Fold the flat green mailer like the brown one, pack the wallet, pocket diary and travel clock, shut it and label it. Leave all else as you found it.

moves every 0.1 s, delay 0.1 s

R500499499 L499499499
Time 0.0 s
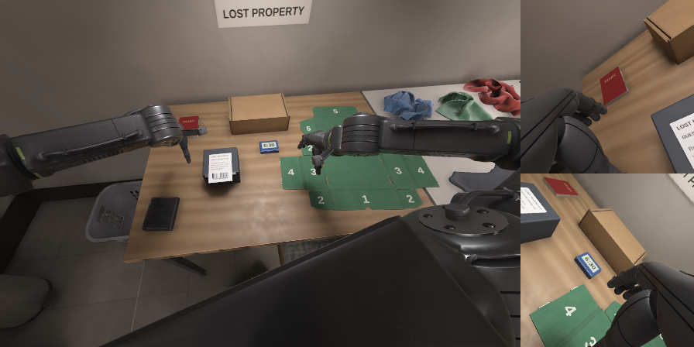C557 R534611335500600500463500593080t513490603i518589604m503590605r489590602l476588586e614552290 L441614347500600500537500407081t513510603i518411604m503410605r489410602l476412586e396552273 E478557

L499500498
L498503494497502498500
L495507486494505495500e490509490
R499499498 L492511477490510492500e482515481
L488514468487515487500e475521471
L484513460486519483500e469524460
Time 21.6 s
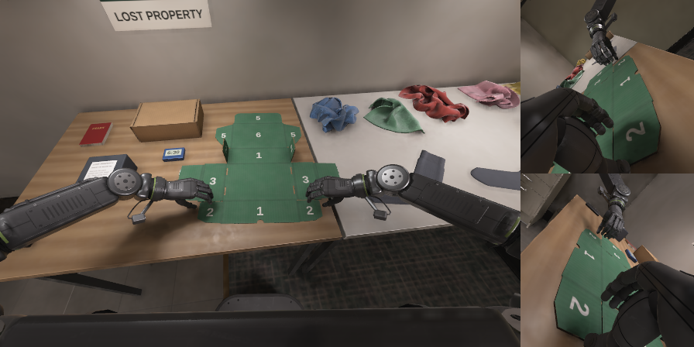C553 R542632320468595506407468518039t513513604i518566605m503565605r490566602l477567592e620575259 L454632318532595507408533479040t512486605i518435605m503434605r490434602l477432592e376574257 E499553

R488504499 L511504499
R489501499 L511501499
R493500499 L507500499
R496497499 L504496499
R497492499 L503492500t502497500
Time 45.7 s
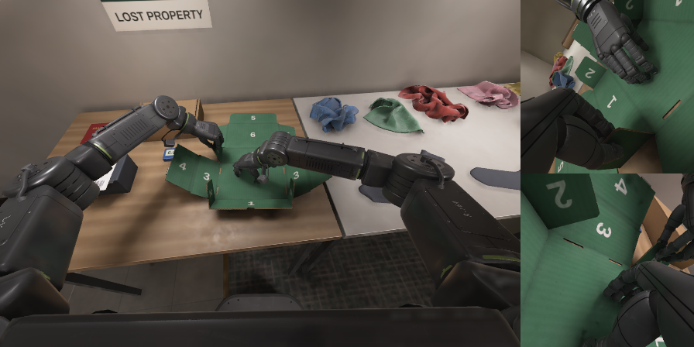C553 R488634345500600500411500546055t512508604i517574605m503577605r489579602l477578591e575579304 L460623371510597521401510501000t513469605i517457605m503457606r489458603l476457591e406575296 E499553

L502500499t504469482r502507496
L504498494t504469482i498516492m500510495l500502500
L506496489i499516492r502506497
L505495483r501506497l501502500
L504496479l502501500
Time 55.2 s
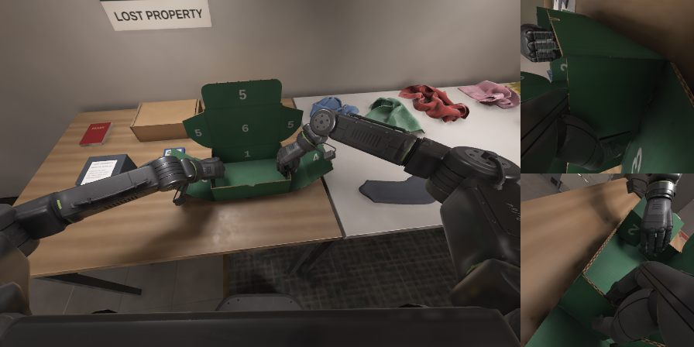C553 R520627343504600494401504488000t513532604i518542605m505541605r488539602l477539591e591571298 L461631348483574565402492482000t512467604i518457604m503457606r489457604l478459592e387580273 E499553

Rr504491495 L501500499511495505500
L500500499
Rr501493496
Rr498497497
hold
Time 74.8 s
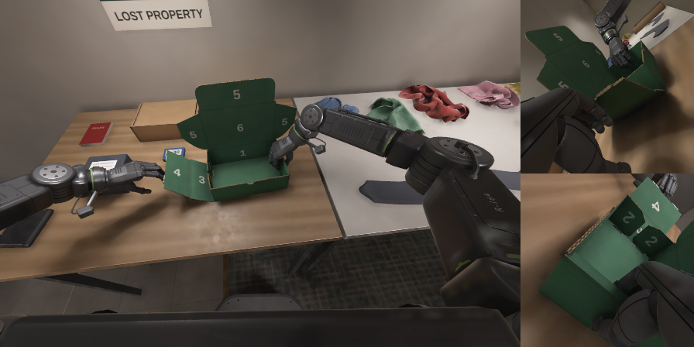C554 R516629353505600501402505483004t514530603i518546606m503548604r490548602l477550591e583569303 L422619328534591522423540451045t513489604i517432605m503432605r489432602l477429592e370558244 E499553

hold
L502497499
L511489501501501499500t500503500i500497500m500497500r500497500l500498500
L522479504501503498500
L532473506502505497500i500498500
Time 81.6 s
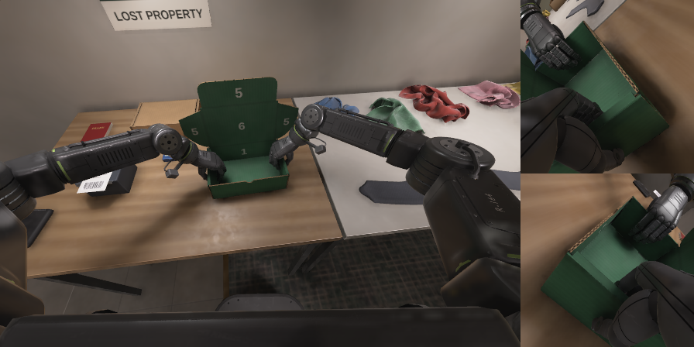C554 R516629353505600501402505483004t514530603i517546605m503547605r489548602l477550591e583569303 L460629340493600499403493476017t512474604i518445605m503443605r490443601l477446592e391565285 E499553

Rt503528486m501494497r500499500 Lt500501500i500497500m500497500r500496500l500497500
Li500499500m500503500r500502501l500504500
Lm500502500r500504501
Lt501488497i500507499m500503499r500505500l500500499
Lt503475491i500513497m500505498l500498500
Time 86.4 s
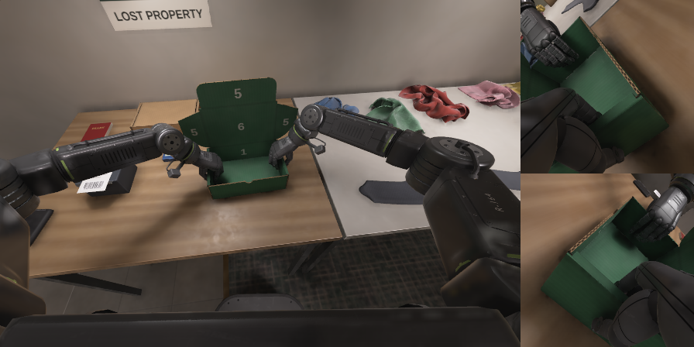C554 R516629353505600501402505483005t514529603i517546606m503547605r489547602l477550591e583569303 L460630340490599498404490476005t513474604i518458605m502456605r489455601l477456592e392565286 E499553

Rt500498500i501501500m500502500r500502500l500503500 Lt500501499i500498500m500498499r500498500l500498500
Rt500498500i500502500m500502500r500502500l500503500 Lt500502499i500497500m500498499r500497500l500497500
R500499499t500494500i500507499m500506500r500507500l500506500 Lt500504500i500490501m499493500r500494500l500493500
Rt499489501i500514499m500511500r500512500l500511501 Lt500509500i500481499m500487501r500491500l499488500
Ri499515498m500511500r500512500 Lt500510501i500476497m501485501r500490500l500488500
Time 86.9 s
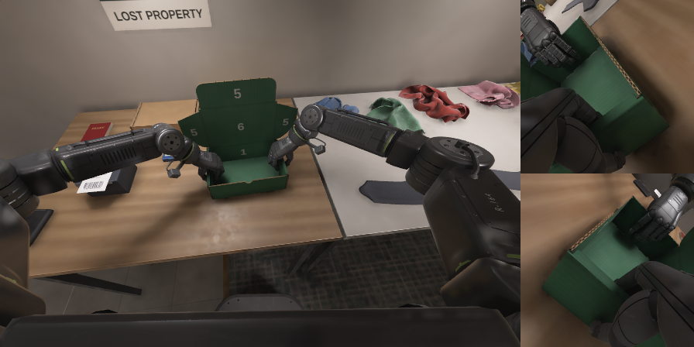C554 R516629353505600501402505484012t514526603i519551606m503551605r489551602l477555591e583569303 L460630340490599498404490476012t512478604i518456606m502452604r489451601l477451592e392565286 E499553

R500499499i499508500 Lt500506501i500483498r500489501l500491500
Rl500502500 Lt500500501i500495499l500493500
hold
R500499499i500499500 Lt500498500
R500494499 L501495499e501494503
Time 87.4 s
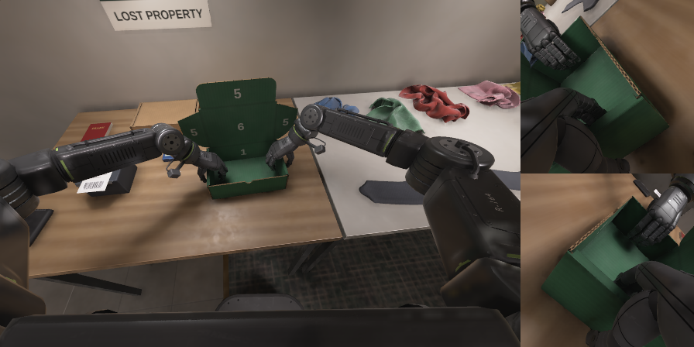C554 R516629353505600501402505484034t512516604i518563605m503562605r489563602l477564592e583569303 L460630340490599498404490476036t512485605i518436605m503437605r489437602l477436592e392565286 E499553

R500486499 L501487499e500492502
R501466499 L500467499e497483501
R503448497500501501500 L498448498501499499500
R516439491499508505500 L487436493503496494500
R533440482498515510500 L473435487506491488500
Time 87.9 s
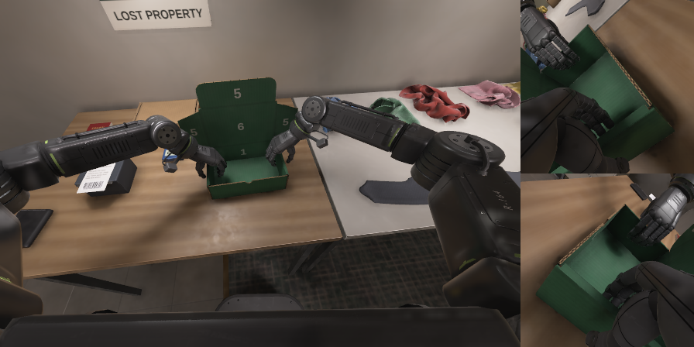C554 R516623353505600501402505484034t512516604i518563605m503562605r489563602l477564592e585565303 L460624340490599498404490475035t512484605i518437605m503437605r489437602l477436592e390560286 E499553

R551450474499523515500e568487453 L453445481508485482500
R564460468500528519500e576491435 L438456477510480477500
R573470466501531520500e575492420 L428465474511476476500
R577476465502532519500e567491410 L426470474511474476500
R580480465503533518500e556485404 L435472477510476481500
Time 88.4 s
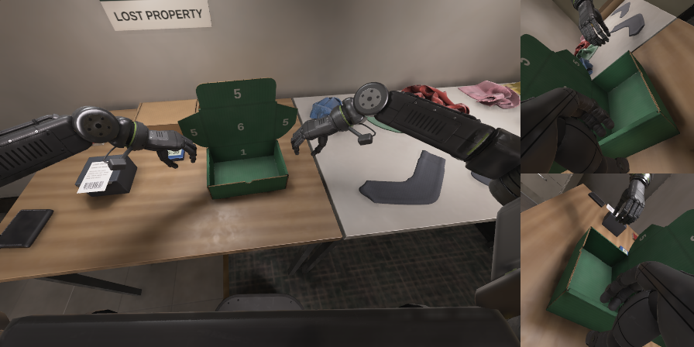C554 R534602344486599503402486513034t512516604i518563605m503562605r489563602l477564592e610560284 L443601334513599509411516457035t512484605i518437605m503437605r489437602l476436592e374555261 E499553

R579482467505534515500 L449476482508480486500
R573482470505533512500 L468483489505487491500
R563482474505529509500 L484491494
R543486482503520505500
R523492491502511502500
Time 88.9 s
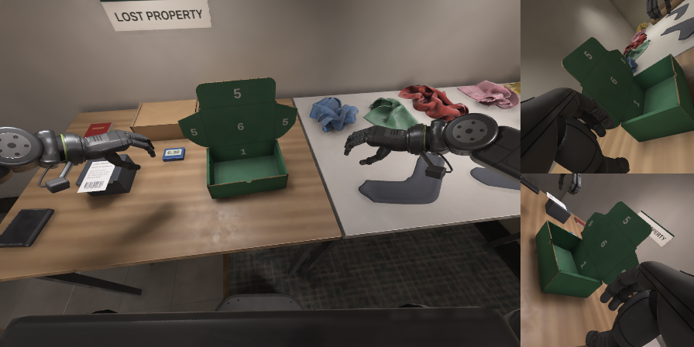C553 R563594333471594519422465552034t512516604i518563605m503562605r489563602l477564592e627552248 L425592329528593524429537440035t512484605i518437605m503437605r489437602l476436592e369550238 E499553

R509497496
hold
hold
hold
hold
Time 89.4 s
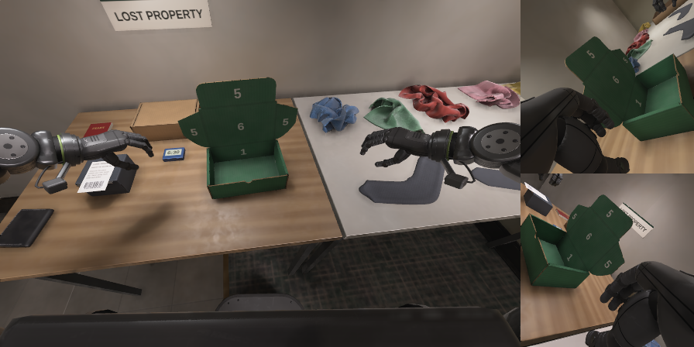C553 R569592331471593524428463558034t512516604i518563605m503562605r489563602l477564592e628550241 L424592329529593524430537439035t512484605i518437605m503437605r489437602l476436592e369550237 E499553

hold
L499500499
hold
hold
L499500499
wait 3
B500501499
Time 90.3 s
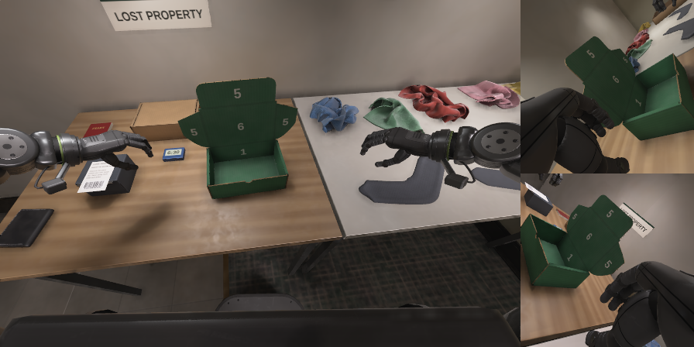C553 R569592331471593524428463558034t512516604i518563605m503562605r489563602l477564592e628550241 L424592329528593524430537439035t512484605i518437605m503437605r489437602l476436592e369550237 E499553

B498507494
B495518485
B492532474
L495500497 B490543465
B488552458
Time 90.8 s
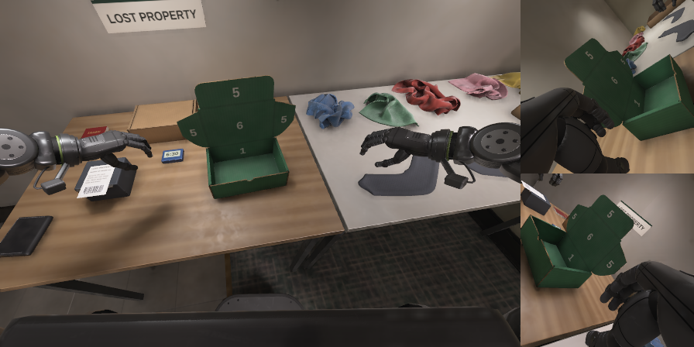C554 R569592330471593524428463558034t512516604i518563605m503562605r489563602l477564592e628550243 L423592328528593524430537439035t512484605i518437605m503437605r489437602l476436592e369550235 E499553

B487557453
B487559451
B487558452
B488554456
B489546462
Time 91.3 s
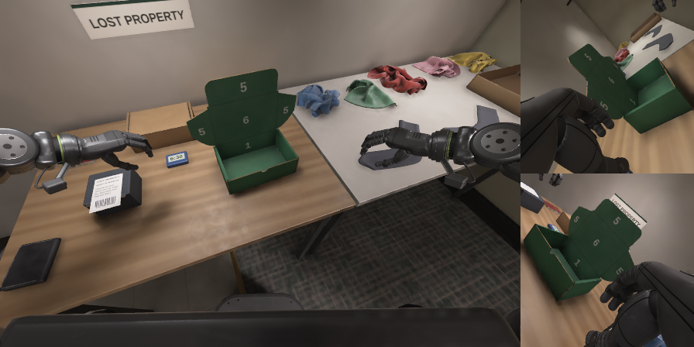C553 R569592331471593524428463558034t512516604i518563605m503562605r489563602l477564592e628550241 L424592329529593524430538439035t512484605i518437605m503437605r489437602l476436592e369550237 E499553

B491536470
B494524480
B498511491
hold
hold
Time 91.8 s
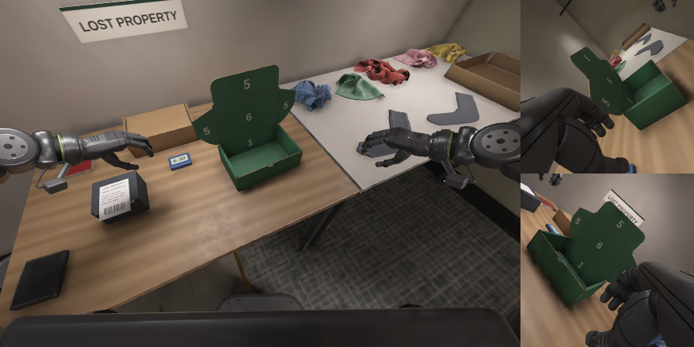C553 R570592331472593524428463558034t512516604i518563605m503562605r489563602l477564592e629550241 L425592329529593524430538439035t512484605i518437605m503437605r489437602l476436592e370550237 E499553

hold
hold
hold
hold
hold
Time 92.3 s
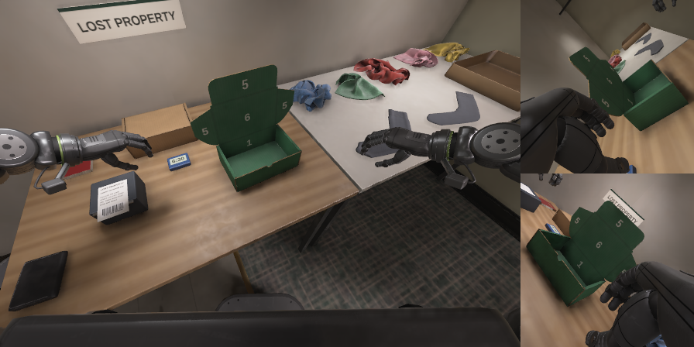C553 R569592331471593524428463558034t512516604i518563605m503562605r489563602l477564592e628550241 L424592329529593524430538439035t512484605i518437605m503437605r489437602l476436592e369550237 E499553

hold
E506500
E527502
E559504
E590505
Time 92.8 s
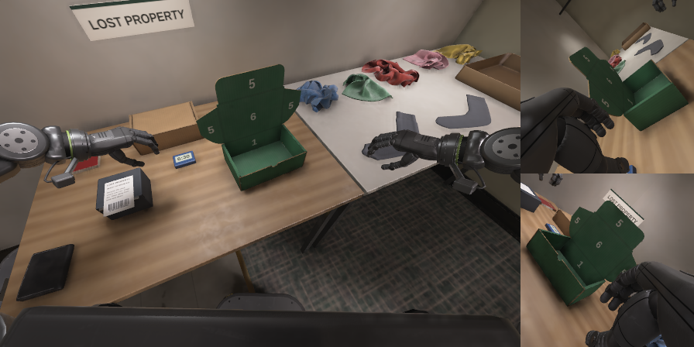C554 R573592328472593525430463561034t512516604i518563605m503562605r489563602l477564592e628550237 L427592331529593523428537442035t512484605i518437605m503437605r489437602l476436592e369550241 E501553

E607506
E605506
E584505
hold
hold
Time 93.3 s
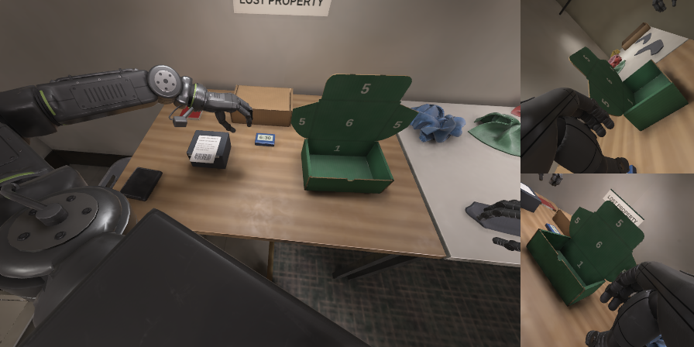C555 R612591277489593535471463588034t512516604i518563605m503562605r489563602l477564592e613549170 L489592354537593505408537487035t512484605i518437605m503437605r489437602l476436592e393550306 E532555

hold
hold
hold
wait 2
L476506496500503503500t500504500i500496501m500496501r500496500l500495500
L452512493500506506500t500503500i500497501m500497501r500497500l500496500
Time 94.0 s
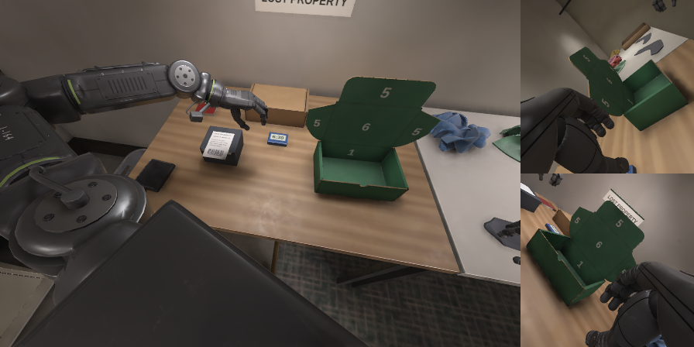C556 R614591272490593536475463589034t512516604i518563605m503562605r489563602l477564592e610549164 L495592354537593503408537491035t512484605i518437605m503437605r489437602l476436592e396550311 E535555

L433517490500509508500t500508500i500493500m500492500r500492500l500492499
L425519488500510509500t500502500i500499500m500498500r500498500l500498500
L423520488500511509500t500506500i500495500m500494500r500494500l500495500
L423520488500511509500t500502500i500498500m500499500r500498500l500499500
L423520488500511510500t500507500i500493500m500493500r500493500l500495499
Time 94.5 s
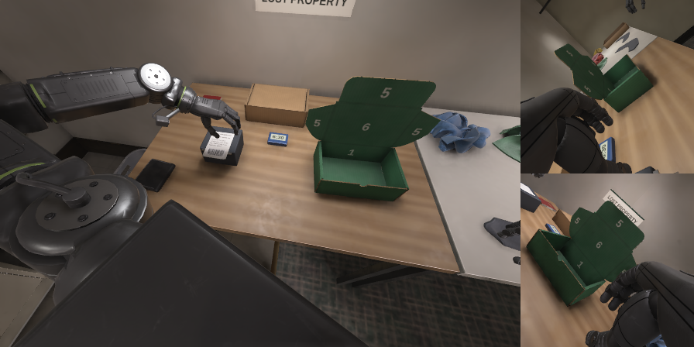C555 R614591272490593536475463589034t512516604i518563605m503562605r489563602l477564592e610549164 L471598351528596500404528501047t512490605i518431606m503431606r489430603l476428592e389546300 E535555

L423520488500511510500t500511500i500489500m500489500r500489500l500491497
L422520487500511510500t500515499i500485499m501484499r500487499l500489495
L422520487501511510500t500514498m501486499r500489499l500490495
L422521487501511510500i500493499r500492500
L423520488501510510500m500497500r500495500e496499487
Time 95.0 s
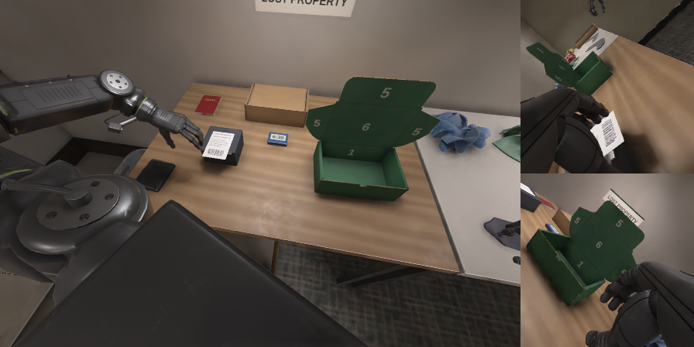C556 R614591272490593536475463589034t512516604i518563605m503562605r489563602l477564592e610549165 L441606347516599498403516516080t512507604i518414605m504414605r489415602l477417589e385544289 E535555

L428519488501509509500
L437516489502509508500
L456511492501506506500
hold
hold
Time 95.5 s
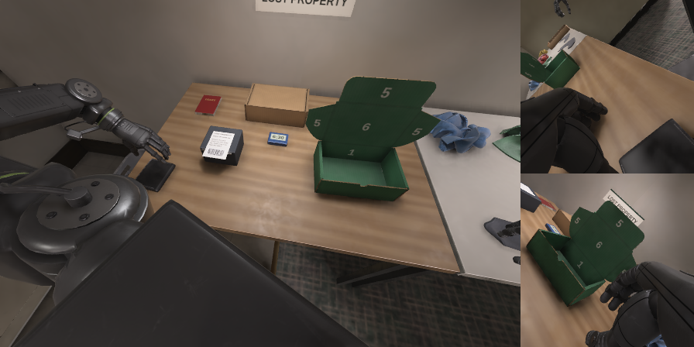C555 R614591272490593536475463589034t512516604i518563605m503562605r489563602l477564592e610549165 L414613343506600499404506528081t512511603i518411604m504411605r489410602l477414587e384543285 E535555

Ll500498499
L499500499
hold
Li499499500
Lt501502499i499496498m500498499
Lt501509496i500489494m500492496r500496498l500499499
Lt499515492i500483490m500486492r500490495l499494496
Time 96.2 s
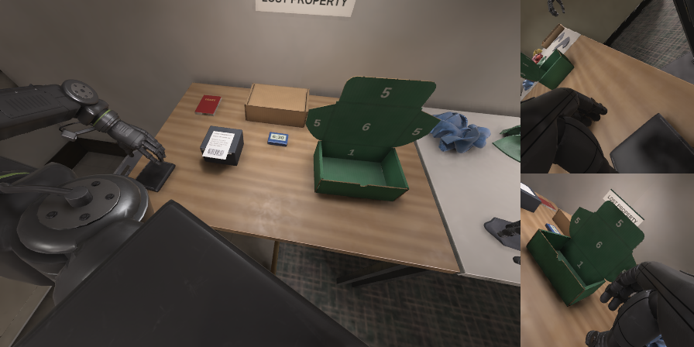C555 R614591272490593536475463589034t512516604i518563605m503562605r489563602l477564592e610549165 L411614342504600499404504529081t512511603i517411604m504410605r489410602l477412586e384543285 E535555

Lt499517488i500482488m500485489r500483489l498488491
Lt499512490i500486489m500488491l498486488
Lt501506493i500492492m500492493r501492494l498488487
Li500496494r500494495
Li500498497l499496496
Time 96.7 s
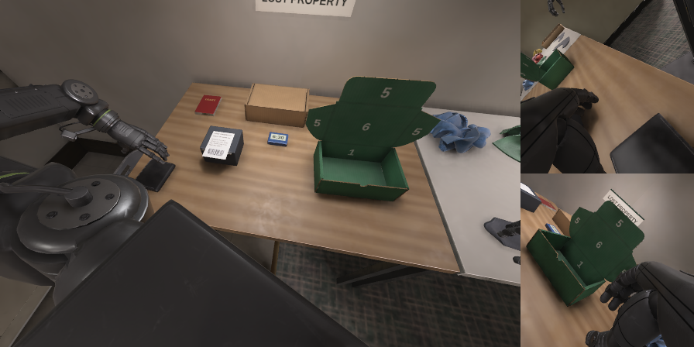C555 R614591272490593536475463589034t512516604i518563605m503562605r489563602l477564592e610549165 L411614342504600499404504529081t512530590i517392592m504392593r489393591l475399574e384543285 E535555

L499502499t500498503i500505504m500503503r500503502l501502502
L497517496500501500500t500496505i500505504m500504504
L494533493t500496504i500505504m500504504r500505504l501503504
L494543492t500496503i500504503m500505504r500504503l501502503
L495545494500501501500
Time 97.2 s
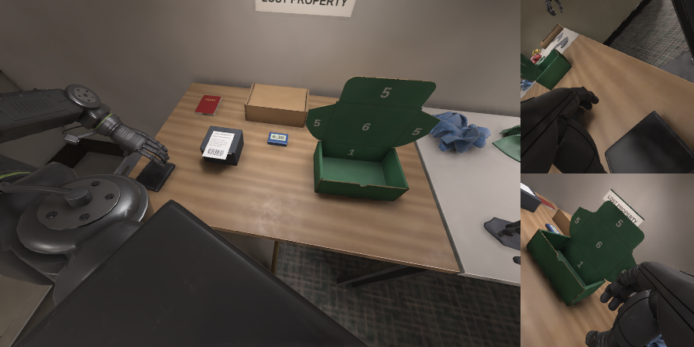C555 R614591272490593536475463589034t512516604i518563605m503562605r489563602l477564592e610549165 L411618342504600499404504529081t513528593i517395594m504394595r490394592l475399574e384544286 E535555

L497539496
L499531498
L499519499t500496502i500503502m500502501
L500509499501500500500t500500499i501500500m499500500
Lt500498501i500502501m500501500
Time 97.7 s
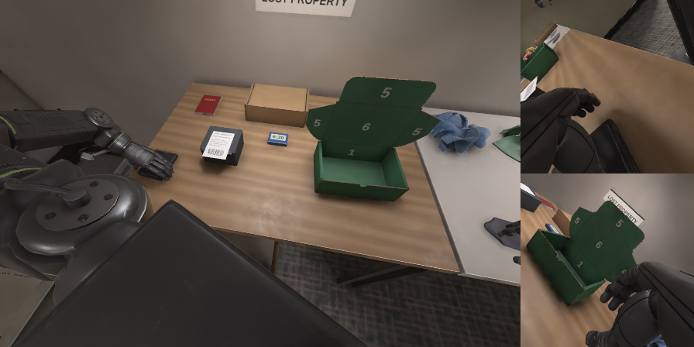C556 R614591272490593536475463589034t512516604i518563605m503562605r489563602l477564592e610549164 L409633340503600498405504530081t513524595i517398596m504398598r490397594l476401577e386547292 E535555

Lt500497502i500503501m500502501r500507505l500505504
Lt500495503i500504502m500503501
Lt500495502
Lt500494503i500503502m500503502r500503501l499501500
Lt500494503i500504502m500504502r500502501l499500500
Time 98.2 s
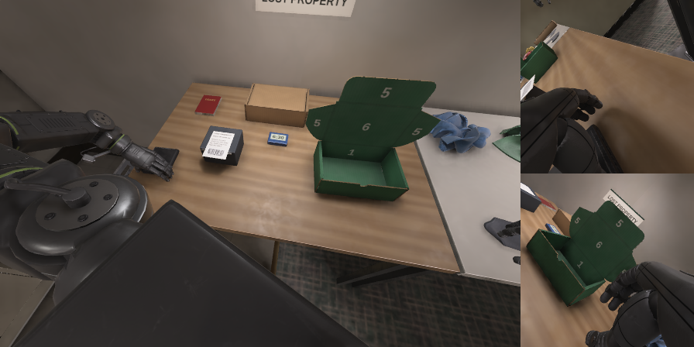C555 R614591272490593536475463589034t512516604i518563605m503562605r489563602l477564592e610549165 L409634340503600499405503530081t513519598i518403598m503401599r490403599l477408583e386547292 E535555

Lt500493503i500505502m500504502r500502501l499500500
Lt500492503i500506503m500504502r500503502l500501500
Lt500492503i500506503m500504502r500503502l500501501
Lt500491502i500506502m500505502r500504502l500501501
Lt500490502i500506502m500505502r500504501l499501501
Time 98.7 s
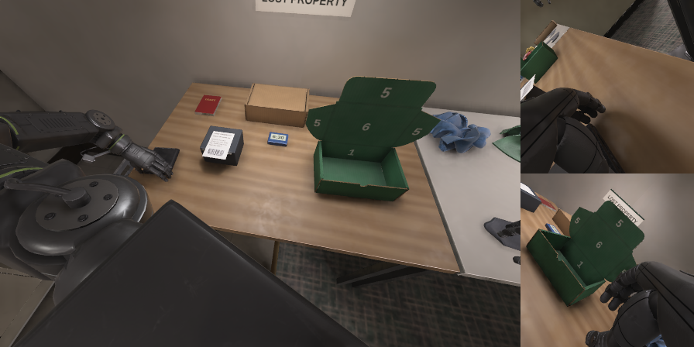C556 R614591272490593536475463589034t512516604i518563605m503562605r489563602l477564592e610549165 L409634340503600499405503530081t513509602i518410602m503406602r490407601l477412586e386547292 E535555

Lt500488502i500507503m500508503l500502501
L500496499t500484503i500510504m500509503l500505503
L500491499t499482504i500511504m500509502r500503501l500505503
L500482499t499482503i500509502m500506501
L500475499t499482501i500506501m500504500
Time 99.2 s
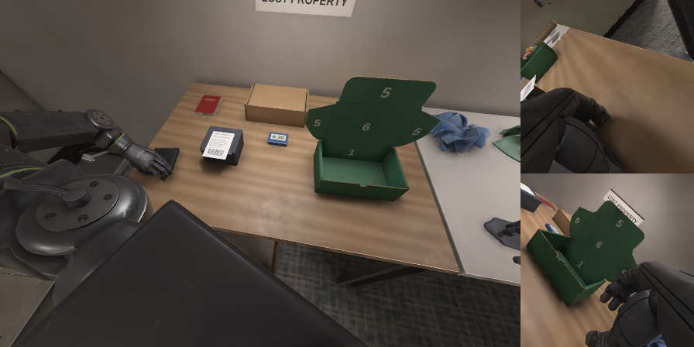C556 R614591272490593536475463589034t512516604i518563605m503562605r489563602l477564592e610549164 L409633340503600499405503530068t515500605i517422607m503418606r488404600l477416588e386547291 E535555

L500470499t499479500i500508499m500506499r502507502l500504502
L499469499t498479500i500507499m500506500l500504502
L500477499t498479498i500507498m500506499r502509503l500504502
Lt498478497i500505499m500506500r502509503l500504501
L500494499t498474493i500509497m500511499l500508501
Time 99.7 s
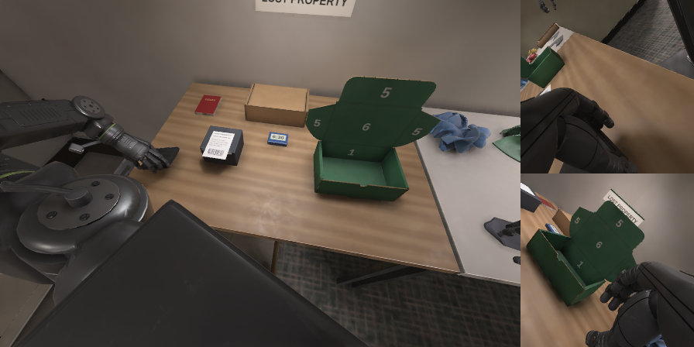C555 R614591272490593536475463589034t512516604i518563605m503562605r489563602l477564592e610549165 L409624340503600499405503530049t517491607i517434607m503425605r487398597l477421590e384544286 E535555

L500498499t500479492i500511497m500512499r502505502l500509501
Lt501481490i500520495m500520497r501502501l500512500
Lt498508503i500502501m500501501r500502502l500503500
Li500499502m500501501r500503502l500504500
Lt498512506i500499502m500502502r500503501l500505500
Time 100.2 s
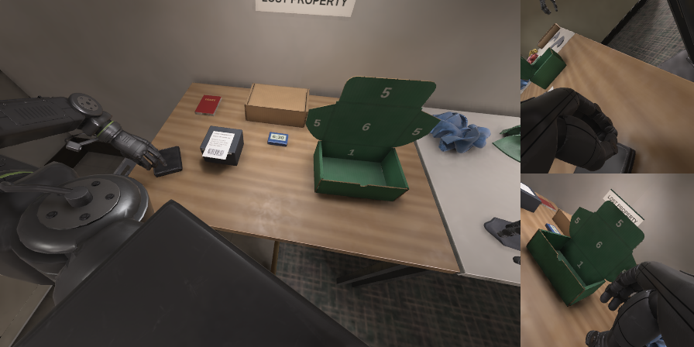C556 R614591272490593536475463589034t512516604i518563605m503562605r489563602l477564592e610549165 L409622340503600499405503530000t515461599i518451603m503444604r490408601l477435592e384544286 E535555

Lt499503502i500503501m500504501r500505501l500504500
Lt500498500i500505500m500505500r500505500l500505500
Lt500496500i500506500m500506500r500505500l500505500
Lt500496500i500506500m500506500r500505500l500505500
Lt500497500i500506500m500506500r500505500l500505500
